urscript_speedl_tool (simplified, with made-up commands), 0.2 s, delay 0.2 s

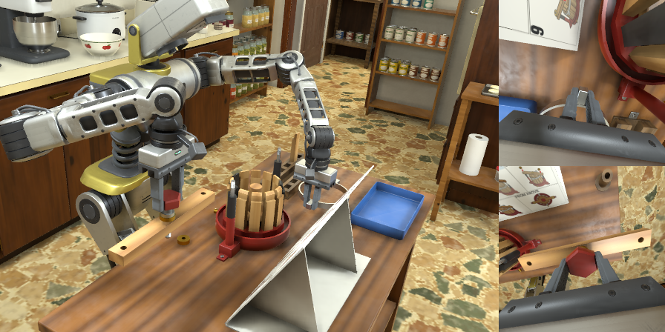R -127 485 832, 0 100 0, -50 0 -87, 48. L 226 701 1221, -1 100 0, -84 -1 55, 16. Base. Camera 764, 3 44 90, 100 -7 0

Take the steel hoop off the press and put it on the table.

right: speedl(in_tool([0.000, 0.000, 0.000, 0.00, 0.00, 0.00]), a=5)
right: rq_move(167)
left: speedl(in_tool([0.000, -0.001, 0.057, 0.00, 0.00, 0.00]), a=5)
left: rq_move(255)
set_base([0.000, 0.000, 0.00])
